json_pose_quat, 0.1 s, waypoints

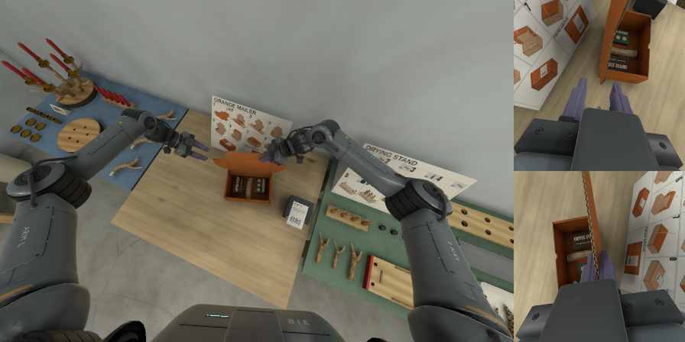R 538 -4 253, 4 64 -77, 100 -3 3, 6. L 557 258 224, -3 -68 -73, -100 3 1, 37. Base. Camera 216 3 920, 36 2 -93, 6 -100 0
{"right": {"position": [0.538, -0.004, 0.253], "rotation": [0.227, -0.670, -0.659, -0.256], "gripper": 0.006}, "left": {"position": [0.557, 0.258, 0.224], "rotation": [0.265, 0.649, -0.667, 0.251], "gripper": 0.037}, "base": [0.000, 0.000, 0.000]}

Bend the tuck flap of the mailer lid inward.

{"right": {"position": [0.529, -0.005, 0.252], "rotation": [0.183, -0.652, -0.672, -0.299], "gripper": 0.000}, "left": {"rotation": [0.267, 0.651, -0.665, 0.248]}}
